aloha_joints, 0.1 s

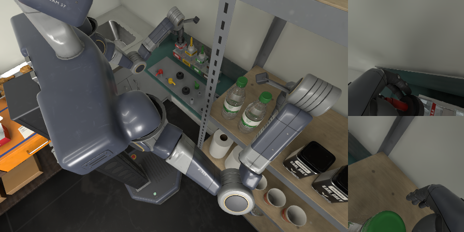R joints 63 69 -42 94 70 -99 -6, 493 -356 1230, 0 0 -100, 94 34 0, 96, tips 15 -12 123, 21 106 124, 4 106 125, -13 107 122, -28 104 102. L joints 20 40 -21 80 -15 -95 50, 583 339 1039, 0 -1 -100, -58 -82 1, 47, tips 15 -16 124, 24 -78 126, 6 -78 125, -9 -39 63, -21 -39 57. Torso joints 716. Base. Camera 59 -432 1744, 23 43 -87, 82 -57 -7
[0.354, 0.697, -0.373, 1.396, -0.262, -1.653, 0.865, 0.49, 0.015, -0.016, 0.124, 0.024, -0.078, 0.126, 0.006, -0.078, 0.125, -0.009, -0.039, 0.063, -0.021, -0.039, 0.057, 1.100, 1.212, -0.732, 1.639, 1.216, -1.735, -0.113, 1.00, 0.015, -0.012, 0.123, 0.021, 0.106, 0.124, 0.004, 0.106, 0.125, -0.013, 0.107, 0.122, -0.028, 0.104, 0.102, 0.716, 0.000, 0.000, 0.000]

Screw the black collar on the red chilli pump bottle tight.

[0.251, 0.780, -0.337, 1.244, -0.394, -1.796, 1.173, 0.48, 0.015, -0.015, 0.124, 0.024, -0.078, 0.126, 0.006, -0.077, 0.125, -0.009, -0.039, 0.064, -0.022, -0.039, 0.059, 1.101, 1.212, -0.731, 1.640, 1.217, -1.736, -0.113, 1.00, 0.015, -0.012, 0.123, 0.021, 0.106, 0.124, 0.004, 0.106, 0.125, -0.013, 0.107, 0.122, -0.028, 0.104, 0.102, 0.716, 0.000, 0.000, 0.000]
